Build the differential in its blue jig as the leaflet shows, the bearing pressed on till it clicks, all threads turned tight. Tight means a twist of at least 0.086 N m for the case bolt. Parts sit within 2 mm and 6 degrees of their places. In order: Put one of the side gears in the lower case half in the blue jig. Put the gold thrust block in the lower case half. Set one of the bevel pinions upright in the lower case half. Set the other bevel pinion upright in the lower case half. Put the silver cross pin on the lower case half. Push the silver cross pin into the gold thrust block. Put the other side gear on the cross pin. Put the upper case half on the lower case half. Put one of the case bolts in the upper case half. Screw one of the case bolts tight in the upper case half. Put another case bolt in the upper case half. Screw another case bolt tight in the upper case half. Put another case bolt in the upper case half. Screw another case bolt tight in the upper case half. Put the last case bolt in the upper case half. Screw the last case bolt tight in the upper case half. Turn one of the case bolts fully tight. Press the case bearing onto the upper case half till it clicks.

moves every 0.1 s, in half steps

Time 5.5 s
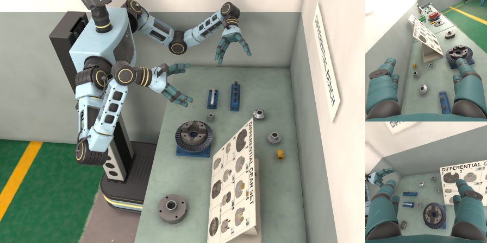C549 R488698464585548520503533406112t519434631i519566631m481566631r481434631e404730421 L536729539497537407410539518112t519566631i519434631m481434631r481566631e475751600

R497498502 L498498501
B500497500
B501490501
R497500499 B502480502
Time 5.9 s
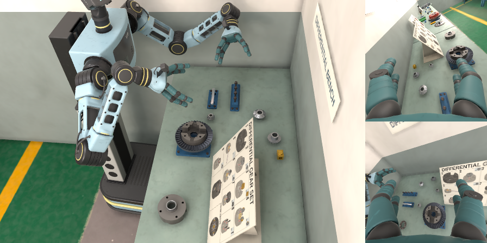C549 R487698463585548520503533406112t519434631i519566631m481566631r481434631e403730419 L536729538497537407410539518112t519566631i519434631m481434631r481566631e474751599

L497500495 B504470504
B505460505
B506452505
B506446505
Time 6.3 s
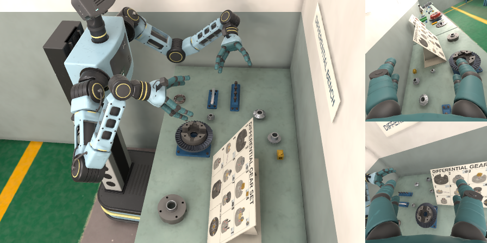C549 R487698445585548521505533406112t519434631i519566631m481566631r481434631e404730404 L534729521498537407409539517112t519566631i519434631m481434631r481566631e472751584

B506442506
B507439507
B507437507
B507437507
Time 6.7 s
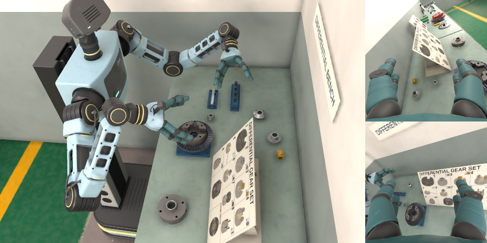C549 R487698421585548523507533406112t519434631i519566631m481566631r481434631e404730378 L532729497500537407409539515112t519566631i519434631m481434631r481566631e469751559

L498498501 B507440507
B507444506
B506450505
B505457505
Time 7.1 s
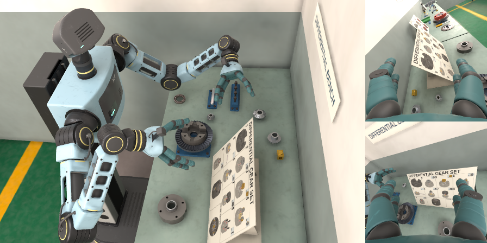C549 R487699398584548525508534406112t519434631i519566631m481566631r481434631e405730354 L531729476502537407409539514112t519566631i519434631m481434631r481566631e467751536

B504465504
B503474503
B501485501
hold
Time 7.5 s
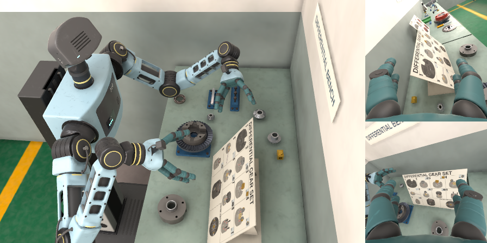C549 R487699389584548525509534406112t519434631i519566631m481566631r481434631e406730342 L531729467503537407409539513112t519566631i519434631m481434631r481566631e466751526

hold
hold
hold
hold
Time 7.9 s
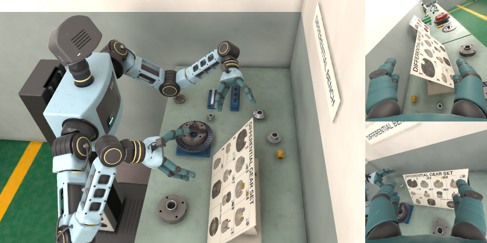C549 R487698391584548525509533406112t519434631i519566631m481566631r481434631e406730342 L531729469503537407409539513112t519566631i519434631m481434631r481566631e466751525

hold
hold
hold
hold
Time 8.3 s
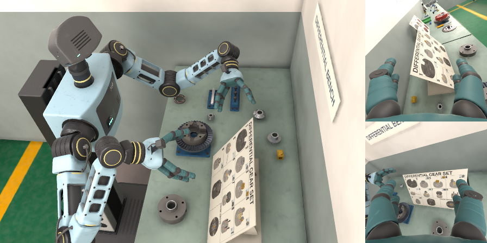C549 R487698390584548525509533406112t519434631i519566631m481566631r481434631e406730342 L531729468503537407409539513112t519566631i519434631m481434631r481566631e466751525

hold
hold
E504498
E523489
E550476
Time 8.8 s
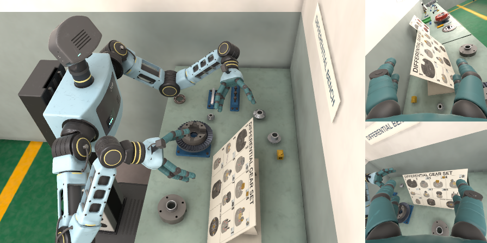C549 R487698390584548525509533406112t519434631i519566631m481566631r481434631e406730342 L531729468503537407409539513112t519566631i519434631m481434631r481566631e466751525

E571466
E571465
E550476
hold
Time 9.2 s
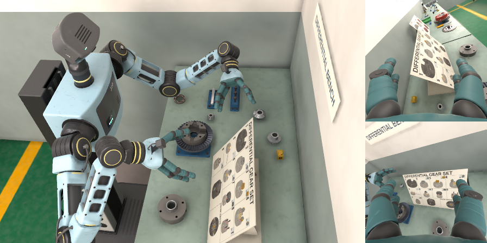C549 R487698390584548525509533406112t519434631i519566631m481566631r481434631e406730342 L531729468503537407409539513112t519566631i519434631m481434631r481566631e466751525

hold
hold
hold
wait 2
L501496506502494502500t500494500i500506500m500506500r500494500
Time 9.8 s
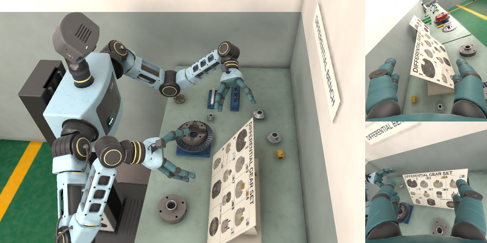C549 R487698390584548525509533406112t519434631i519566631m481566631r481434631e406730342 L531729468503537407409539513112t519566631i519434631m481434631r481566631e466751525

L506496513505486503500t500488500i500512500m500512500r500488500
L513496524511472507500t500488500i500512500m500512500r500488500
L523500539517458510500t500489500i500511500m500511500r500489500
L538510555522440515500t500489500i500511500m500511500r500489500
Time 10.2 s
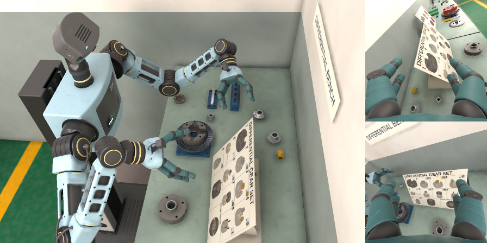C549 R487698390584548525509533406112t519434631i519566631m481566631r481434631e406730342 L534729472515544411406534501088t519552631i519447631m481447631r481553631e466752527

L550520572527426521500t500497500i500504500m500504500r500496500
L560534583528416525500t500487500i500521500m500521500r500479500
L565546590526412529500t500497500i500504500m500504500r500496500
L569562592523410533500i500503499m500503499r500497499
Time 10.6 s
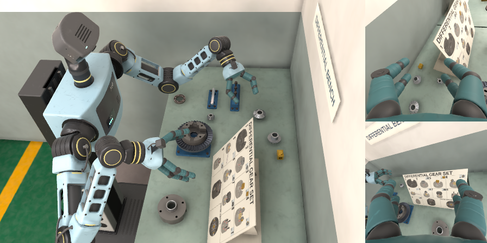C549 R487698390584548525509533406112t519434631i519566631m481566631r481434631e406730342 L544735485543560432410524464066t519542631i519460632m481460632r481540632e464753532

L571574593521408535500i500496499m500496499r500504499
L573588593517408538500
L573600593513410539500
L571614591507414537500
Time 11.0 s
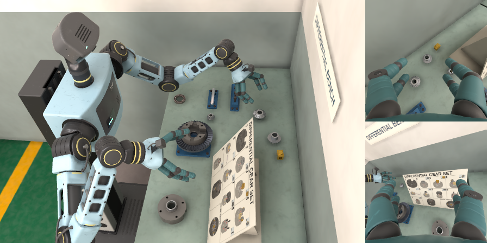C549 R487698390584548525509533406112t519434631i519566631m481566631r481434631e406730342 L557749500554575462433511426072t519544631i519456631m481456631r481544631e465752534

L564624586505418536500
L557630575502428532500
L547632562500438526500
L535620548499452520500
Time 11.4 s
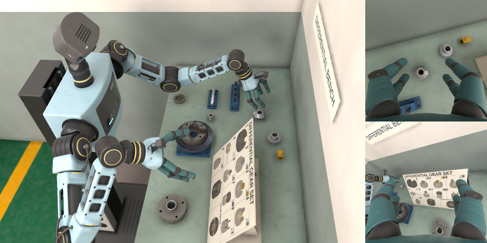C549 R487698390584548525509533406112t519434631i519566631m481566631r481434631e406730342 L566770512551585483465502407072t519544631i519456631m481456631r481544631e467750531

L523602535500464514500
L513578522499476510500
L506554513
L503530508500492502500
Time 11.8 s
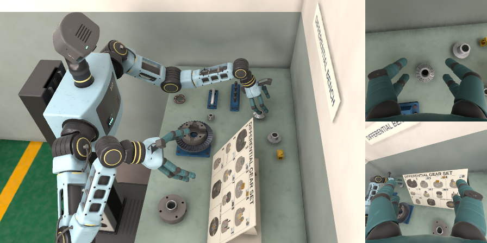C549 R487698390584548525509533406112t519434631i519566631m481566631r481434631e406730342 L569782515547587489477500403072t519544631i519456631m481456631r481544631e468749529

hold
L498504502500498500500
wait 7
L496498503
hold
hold
hold
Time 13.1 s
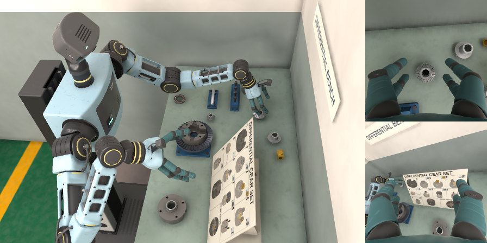C549 R487698390584548525509533406112t519434631i519566631m481566631r481434631e406730342 L569783516547587489478500402072t519544631i519456631m481456631r481544631e468749529

L498506502
L500518502
L502536502
L502550502t500497500i500503500m500503500r500497500
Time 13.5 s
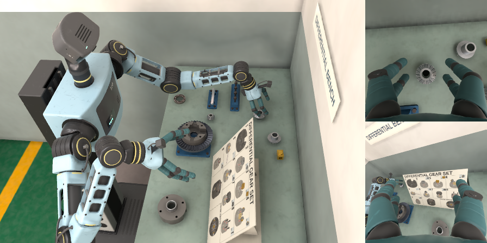C549 R487698390584548525509533406112t519434631i519566631m481566631r481434631e406730342 L569786516547587489478500402072t519544631i519456631m481456631r481544631e467749529

L502554502t500496500i500507500m500507500r500493500
L500552502t500497500i500503500m500503500r500497500
L498540500t500495500i500510500m500510500r500490500
L496528501i500505500m500505500r500495500
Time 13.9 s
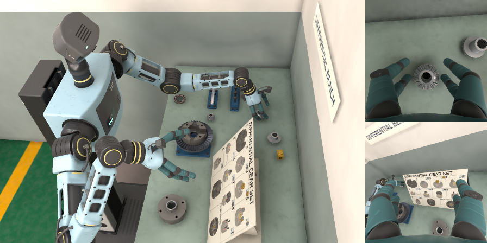C549 R487698390584548525509533406112t519434631i519566631m481566631r481434631e406730342 L570794516547587489478500402061t519540631i519463631m481463631r481537631e467750528

L496516501t500495500i500505500m500505500r500495500
Lt500495500i500504500m500504500r500501500
Lt500495500m500501500r500501500
Lt500499500m500503500r500497500
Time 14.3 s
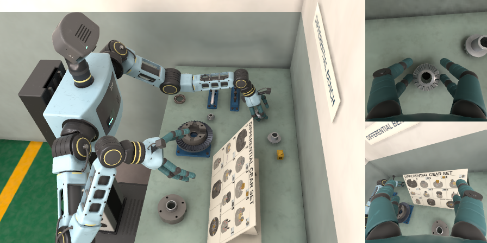C549 R487698390584548525509533406112t519434631i519566631m481566631r481434631e406730342 L570796516547587489478500402050t519534631i519467631m481465631r481537631e467750528

Lt500495499i500510499m500511499r500488499
Lt500489497i500518496m500520496r500478496
Lt500485496i500523493m500526493r500473493
Lt500502501i500494501m500502500r500497500
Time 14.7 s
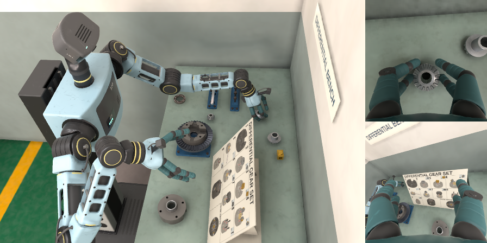C549 R487698390584548525509533406112t519434631i519566631m481566631r481434631e406730342 L570796516547587489478500402022t519522628i519484627m481467631r481534631e467750528

Lr500497500
Lr500496500
Lm500504500r500495500
Lr500494500
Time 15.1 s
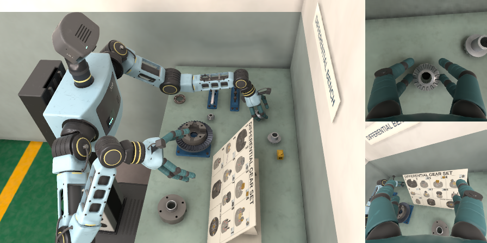C549 R487698390584548525509533406112t519434631i519566631m481566631r481434631e406730342 L570796516547587489478500402047t519532631i519469631m481465631r481535631e467750528

Lm500505500r500493500
Lm500506500
Lm500506499r500492499
Lm500507499
Lr500491499
Lm500508499
Lr500490499
Lm500509499
L498490502r500489498
L496476501500502500500
L490448497500512500500m500510499r500488498
L477422491500524500500m500511498r500488498
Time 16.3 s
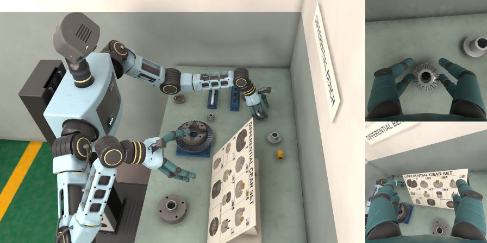C549 R488698390584548525509533406112t519434631i519566631m481566631r481434631e406730342 L569793516547587489477500403047t519532631i519468631m481465631r481534631e467750528

L449404479500542500500r500488498
L417398467500558500500m500512498r500487498
L387408453500570500500
L367420443500578502500m500513498
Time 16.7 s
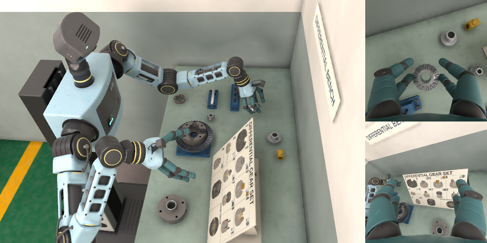C549 R487698390584548525509533406112t519434631i519566631m481566631r481434631e406730342 L559778511543587477453501412047t519532631i519468631m481465631r481534631e463754532

L354438439500580502500r500486498
L348452436500580502500m500514498e455532528
L346464434498578502500e454528531
L343470432498578502500m500515497r500485497e459514554
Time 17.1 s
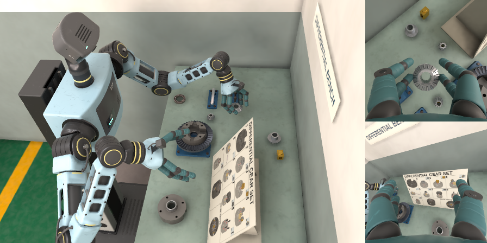C549 R487698390584548525509533406112t519434631i519566631m481566631r481434631e406730342 L536770501531587462421502439047t519532631i519468631m481465631r481534631e454760537

L341478431501578504500e466496577
L341484431501578504500m500516497e474478594
L343492432501576504500r500484497e481466595
L350496436499572506500m500517497e490460586
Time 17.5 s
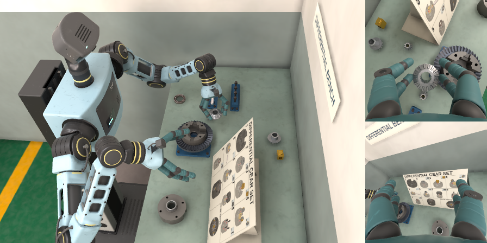C549 R487698390584548525509534406112t519434631i519566631m481566631r481434631e406730342 L512767490514588454403503475047t519532631i519468631m481465631r481534631e449759550

L367502445499564506500e494468559
L389504455499554506500m500518497r500483497
L417504467499542504500
L442502478498530502500m500519496r500483496
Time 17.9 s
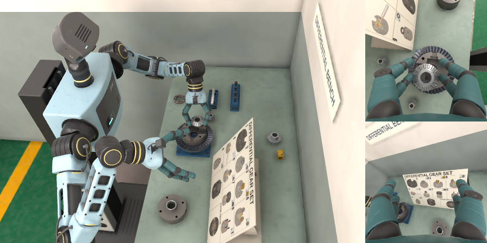C549 R487698390584548525509533406112t519434631i519566631m481566631r481434631e406730342 L493767482498588452400501505047t519532631i519468631m481466631r481534631e448755557

L466500486498518502500r500482496
hold
Lm500520496
Lr500481496
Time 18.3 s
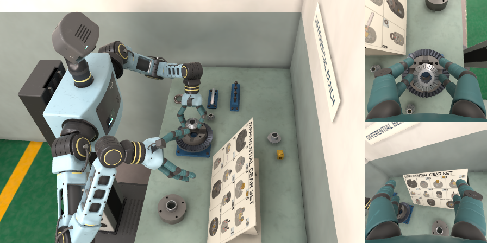C549 R487698390584548525509533406112t519434631i519566631m481566631r481434631e406730342 L489767480494588452401500513047t519532631i519468631m481466631r481534631e448756557

hold
Lm500521496
Lr500480496
Lm500522495r500480495
hold
Lr500479495
Lm500523495
hold
L498500502r500478495
L498508502498500500500
L498518502494500501500m500524494
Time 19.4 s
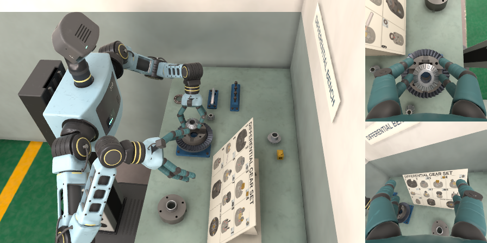C549 R487698390584548525509533406112t519434631i519566631m481566631r481434631e406730342 L489768480493587452401500513047t519532631i519468631m481466631r481534631e448756557

L501532504492500501500r500477495
L501544504490500501500m500525494
L501546504492500501500r500477494
L499542504r500476494
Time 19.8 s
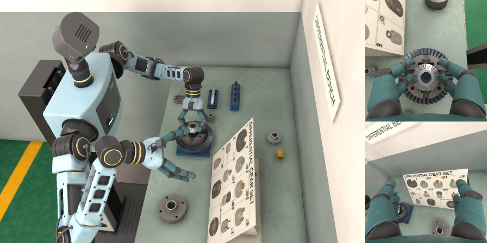C549 R487698390584548525509533406112t519434631i519566631m481566631r481434631e406730342 L489775480492585447401499513047t519532631i519468631m481466631r481534631e443757558

L498536502m500526494
L498532502
L498528500m500526493r500475494
L498522500
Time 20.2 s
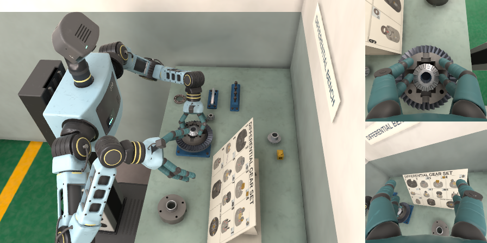C549 R487698390584548525509533406112t519434631i519566631m481566631r481434631e406730342 L490780480492584447401499513047t519532631i519468631m481466631r481534631e441758559

Lm500527493
hold
Lr500474493
hold
Lm500528492r500473493
hold
Lt500505500i500495500m500524494r500477495
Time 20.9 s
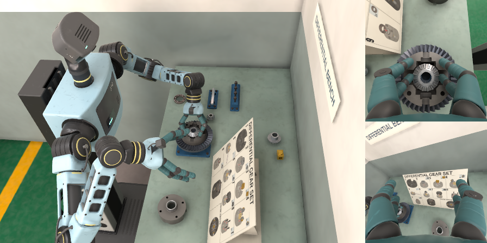C549 R487698390584548525509533406112t519434631i519566631m481566631r481434631e406730342 L489781480492584447401499513047t519532631i519468631m481466631r481534631e440759559

Lt500512500i500488500m500516497r500485497
Lm500514497r500487498
Lm500512498r500489498
Lm500511498r500490499
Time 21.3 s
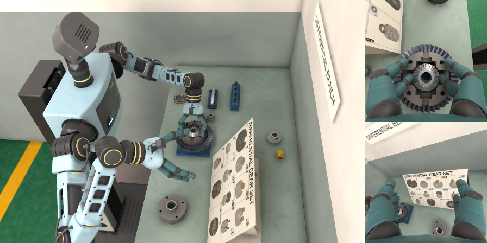C549 R487698390584548525509533406112t519434631i519566631m481566631r481434631e406730342 L489781480492585447401499513070t519543631i519457631m481466631r481535631e440759559

Lm500509499r500492499
Lm500507499r500494499
Lm500505499r500495499
Lm500503499r500497499
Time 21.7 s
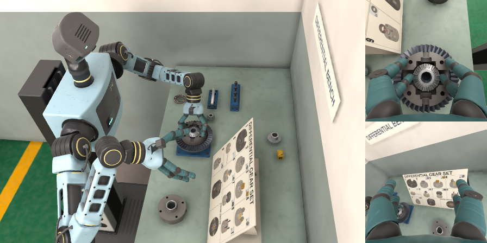C549 R487698390584548525509533406112t519434631i519566631m481566631r481434631e406730342 L489781480492585447401499513071t519544631i519457631m481466631r481536631e440759559

Lm500501500r500498500
Lm500500499r500500499
Lm500498500r500502500
L498500502m500494500r500508500
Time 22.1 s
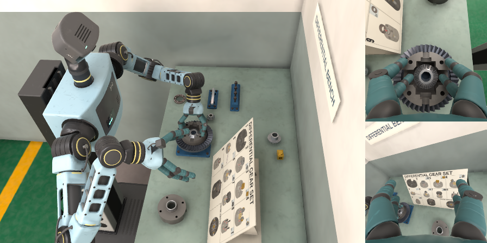C549 R487698390584548525509533406112t519434631i519566631m481566631r481434631e406730342 L489781480492584447401499513071t519544631i519457631m481465631r481536631e440759559

Lm500492501r500508501
Lm500491500r500507500
Lm500492500
Lm500494500r500503500
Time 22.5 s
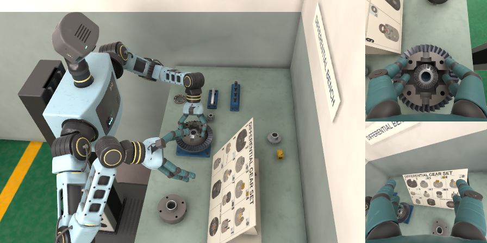C549 R487698390584548525509533406112t519434631i519566631m481566631r481434631e406730342 L489781480492585447401499513071t519544631i519457631m481456631r481543631e440759559

Lm500495500r500503500
hold
hold
L498488502m500499500
L499472506t500496500i500505500m500503500r500496500
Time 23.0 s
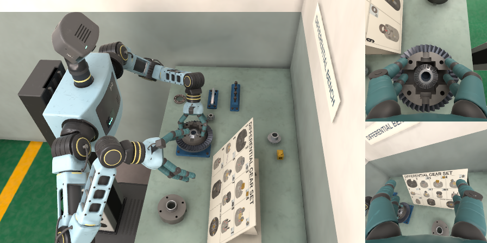C549 R487698390584548525509533406112t519434631i519566631m481566631r481434631e406730342 L489781480492585447401499513071t519544631i519457631m481453631r481545631e440759559

L507450519498494500500m500508500
L519430538496486501500t500496500m500504500r500495500
L550416556492472499500t500496500i500504500m500504500r500495500
L582412568488460500500m500505500r500495500
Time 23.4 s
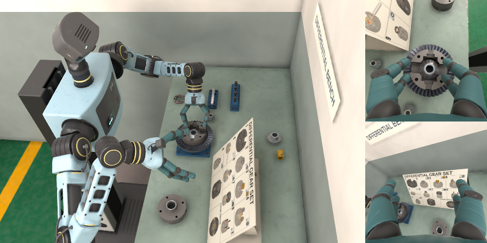C549 R487698390584548525509533406112t519434631i519566631m481566631r481434631e406730342 L494770486497583445400500504061t519539631i519462631m481458631r481540631e442756561

L615420561484448500500i500504500
L639430544482440498500t500492499i500513499m500513499r500488499
L654442519481436494500t500497500i500505500m500504500r500495500
L662454500481436493500t500501500i500498500m500499500r500501500
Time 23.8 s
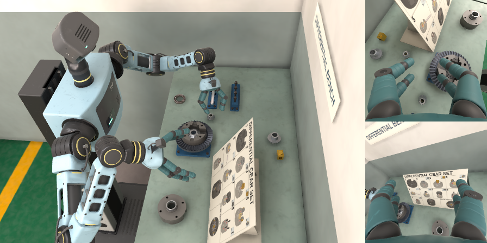C549 R487698391584548525509533406112t519434631i519566631m481566631r481434631e406730342 L516759492516578439404499473047t519533631i519470631m481467631r481532631e448753560

L665462482483436490500m500496500
L665472467485436490500
L663478454486434488500i500497500
L662484442486436486500
